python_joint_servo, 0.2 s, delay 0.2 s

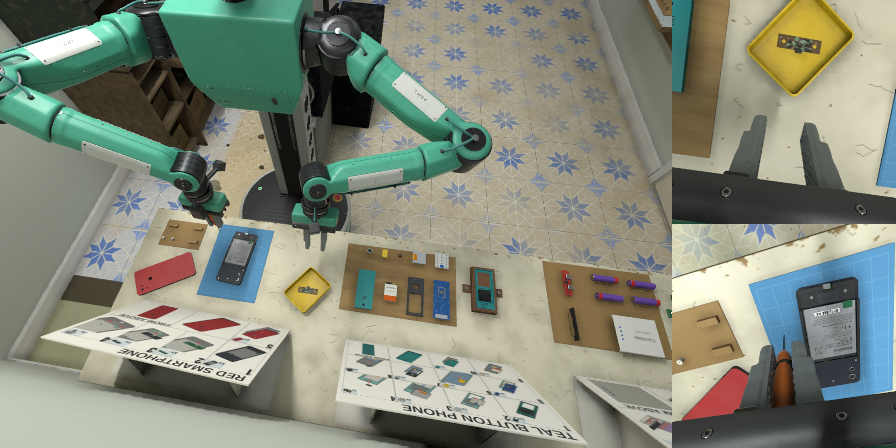R joints 107 19 -123 118 -93 59 -79, 464 -48 923, 9 0 -100, 9 100 1, 15. L joints 62 59 -77 130 -126 84 70, 489 243 918, 33 0 -94, -1 -100 0, 31. Torso joints 658. Base. Camera 868 372 1751, -47 -9 -88, -15 99 -2
right.servo_j([1.873, 0.340, -2.144, 2.062, -1.628, 1.035, -1.372])
right.gripper.move(0.015)
left.servo_j([1.082, 1.031, -1.341, 2.276, -2.207, 1.460, 1.220])
left.gripper.move(0.031)
torso.move(0.658)
base.move(0.000, 0.000, 0.000)

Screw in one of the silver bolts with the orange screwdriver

right.servo_j([1.819, 0.229, -2.095, 1.950, -1.530, 1.055, -2.198])
right.gripper.move(0.000)
left.servo_j([1.081, 1.031, -1.342, 2.276, -2.209, 1.459, 1.221])
